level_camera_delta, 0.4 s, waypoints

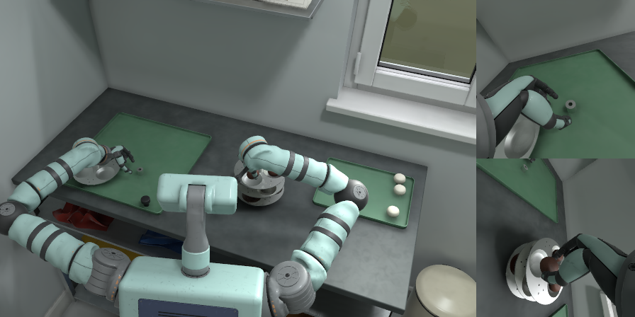R 38 1000 1011, 27 95 13, -44 0 90, 16, tips 13 18 104, 13 57 105, 6 37 53. L -367 1101 1145, 47 88 1, 1 0 -100, 27, tips 13 -12 104, 12 -67 106, 5 -36 62. Base. Camera 1155, 0 68 73, 100 0 0

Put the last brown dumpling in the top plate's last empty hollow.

R499514522501492501485t501508499i501492498m500500500 L501500500500500500501t499501500i500500500m500500500 B500500500
